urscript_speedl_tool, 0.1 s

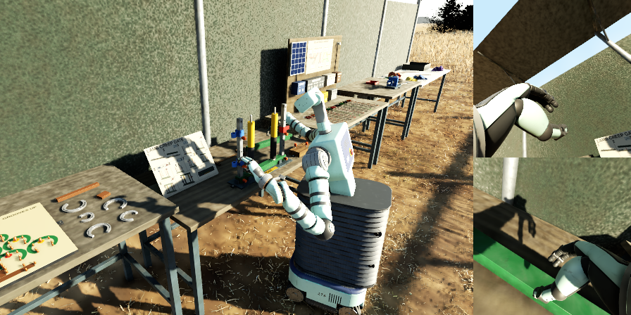R 262 808 2218, -28 94 -21, -61 -1 79, 51, tips 13 8 105, 20 72 106, 5 71 105. L 18 529 1100, -62 22 75, 40 91 7, 33, tips 13 -17 104, 20 -62 105, 6 -62 105. Base. Camera 883, -1 41 91, 100 2 0

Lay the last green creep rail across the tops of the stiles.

speedl(in_tool([-0.004, 0.001, 0.001, 0.00, 0.00, 0.00]), a=5) # right
rq_move(86) # right
set_thumb([0.000, 0.000, 0.000]) # right
set_index([0.000, 0.000, 0.000]) # right
set_middle([0.000, 0.000, 0.000]) # right
speedl(in_tool([0.000, 0.000, 0.000, 0.00, 0.00, 0.00]), a=5) # left
rq_move(151) # left
set_thumb([0.000, 0.000, 0.000]) # left
set_index([0.000, 0.000, 0.000]) # left
set_middle([0.000, 0.000, 0.000]) # left
set_base([0.000, 0.000, 0.00])
